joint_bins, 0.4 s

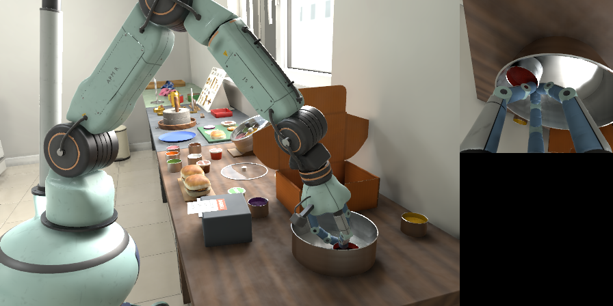R joints 48 26 108 36 24 -151, 370 -390 45, 30 -16 -94, 29 95 -7, 0, tips 0 -9 146, 5 5 145, -7 2 146. Torso joints 167. Base. Camera -127 -826 444, 47 83 -30, 86 -51 -5

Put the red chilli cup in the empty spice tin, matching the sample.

128 129 127 129 127 127 2 127 115 135 140 136 136 120 137 133 128 128 128 128
